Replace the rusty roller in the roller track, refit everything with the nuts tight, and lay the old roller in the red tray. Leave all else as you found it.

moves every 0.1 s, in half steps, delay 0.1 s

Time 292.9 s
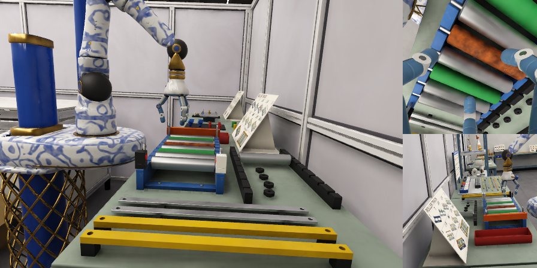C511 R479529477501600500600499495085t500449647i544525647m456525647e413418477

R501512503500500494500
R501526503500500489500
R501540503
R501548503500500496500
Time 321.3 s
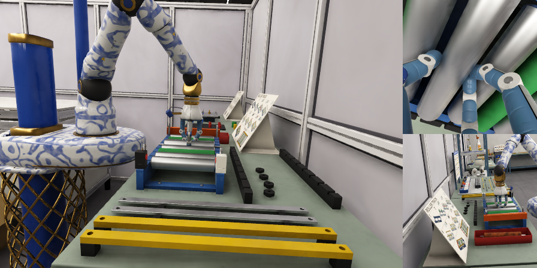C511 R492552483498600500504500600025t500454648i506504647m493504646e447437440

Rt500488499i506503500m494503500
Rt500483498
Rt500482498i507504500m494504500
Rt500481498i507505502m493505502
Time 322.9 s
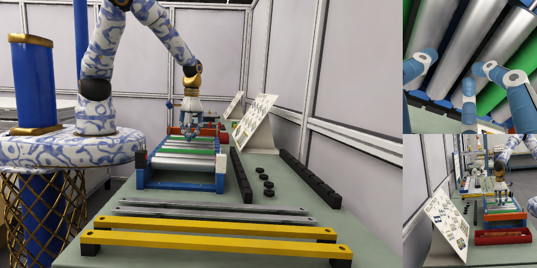C511 R491543483499600500504500600036t500448648i512505647m488505647e442434440

R500490500
Rm501500500
Ri499500500
R500496500t500515499i513508501m487508501
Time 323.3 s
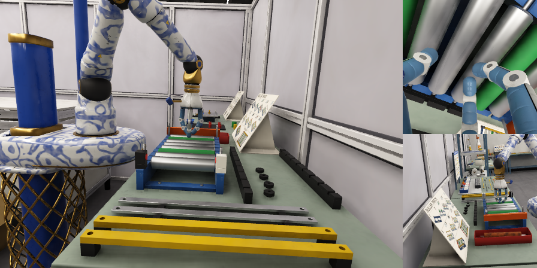C511 R491540483498600500504500600035t500448648i511506647m489506647e439433440

R501474498t500510499i526515500m474515500
R505452493t500502499i529517500m471517500e474490496
R514438476t500490499i525515499m474515499e468492489
R525438454e470498484
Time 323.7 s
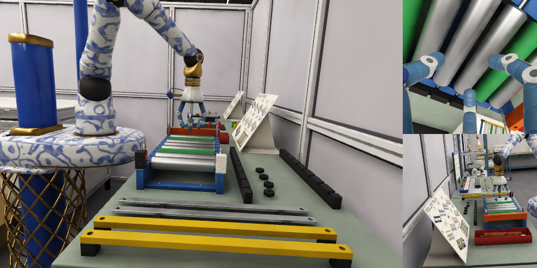C511 R492533482499600500504500600065t500456647i534519648m466519647e436431440

R538458431i508505499e485510472
R547486415m497502500e503522465
R552500409498502499500t500499500e513528462
R551504411
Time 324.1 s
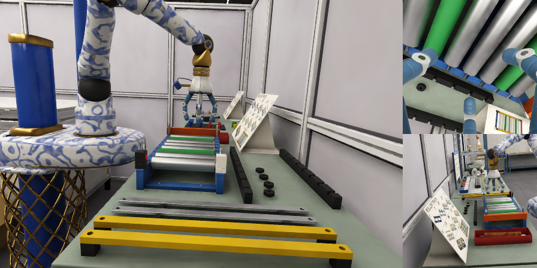C511 R501526466498600501504499600088t500448647i545526647m455526647e433433434

R552506409
R552508409499500497500
R552506409
R550506408
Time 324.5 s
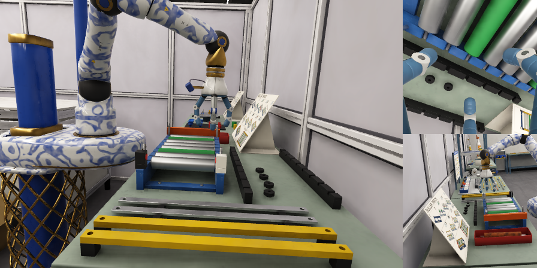C511 R512527446499600501505499600089t500448647i545526646m455526647e437441427

R549508412
R546506417e527540476
R538504433497502497500e521534480
R528504451
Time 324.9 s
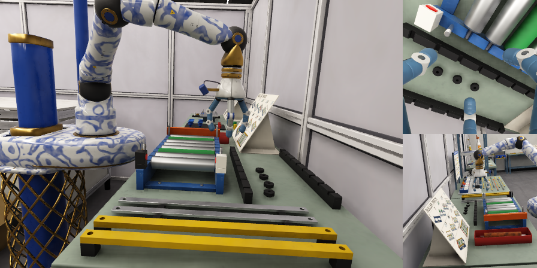C511 R522528428499600501505499600089t500448647i545526646m455526647e443449421

R515502474
hold
hold
R500500500
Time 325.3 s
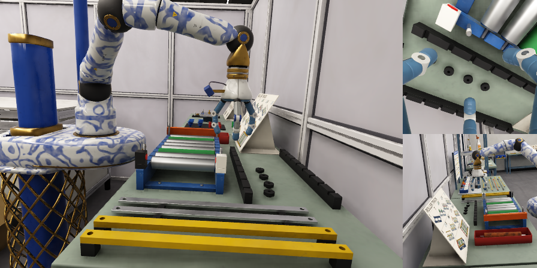C511 R525529423500600500505500600089t500448647i545526646m455526647e445453419

hold
B499496500
B497489500
B495480500
B493473500
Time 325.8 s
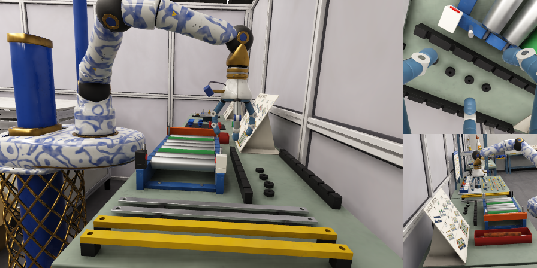C511 R524529421500600500505500600089t500448647i545526646m455526647e444453417

B492467501
B491462501
B490458501
B489455501
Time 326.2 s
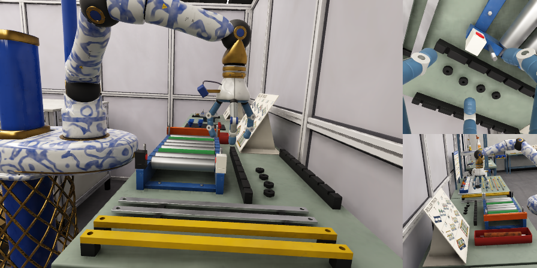C511 R520529407500600500505500600089t500448647i545526646m455526647e440453403

B489456500
B489457500
B490460500
B491465501
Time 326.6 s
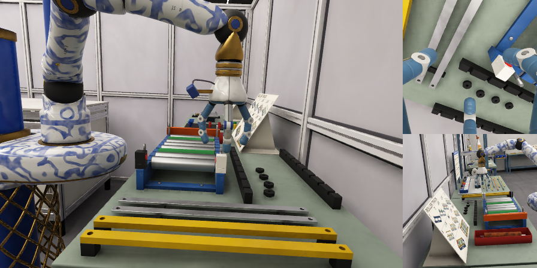C511 R515529388500600500505500600089t500448647i545526646m455526647e434453384

B492470501
B494478500
B496485500
B499493500
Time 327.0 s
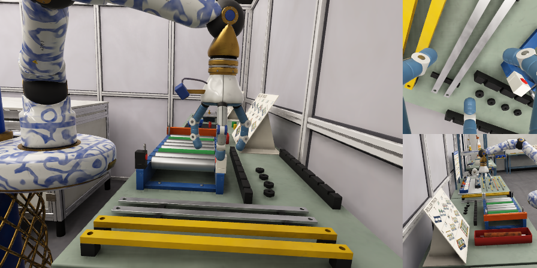C511 R510529375500600500505500600089t500448647i545526646m455526647e430453371

hold
hold
hold
hold
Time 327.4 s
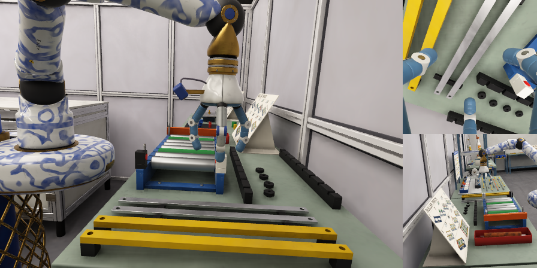C511 R510529374500600500505500600089t500448647i545526646m455526647e430453370

hold
R495516485
R490534472
R492554477
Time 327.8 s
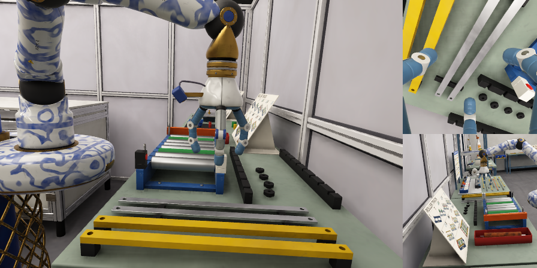C511 R509531372500600500505500600089t500448647i545526646m455526647e430453369

R499566493
R500572500
R500570500
R500562500e510532485
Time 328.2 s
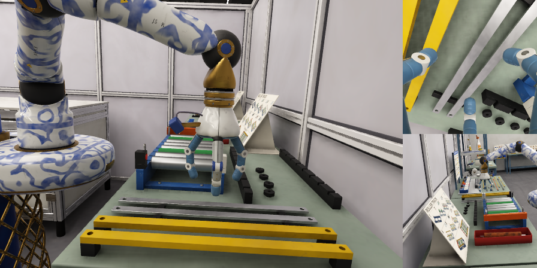C511 R509546370500600500505500600089t500448647i545526646m455526647e431458366

R500552500e508528486
R500530500
hold
hold
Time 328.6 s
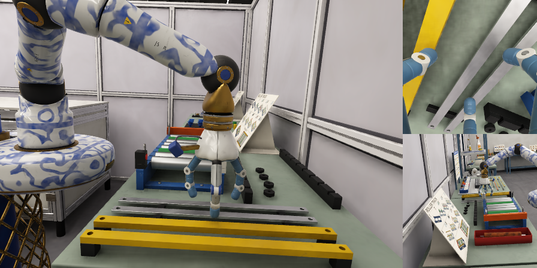C511 R509555370500600500505500600089t500448647i545526646m455526647e433463364

hold
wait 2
Rt500516500i505503500m495503500
Rt500514501
Rt500513501
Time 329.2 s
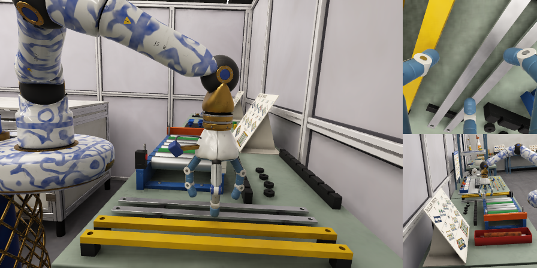C511 R509555370500600500505500600087t500455647i547527647m453527647e433463364

Rt500512501i502501500
Rt500513500
Rt500514499
Rt500510499
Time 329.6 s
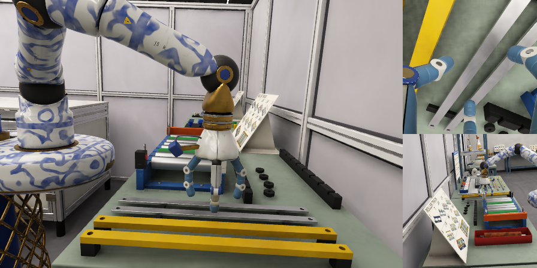C511 R509555370500600500505500600080t500471648i550529647m450529647e433463364

Rt500506499
hold
hold
R500518500
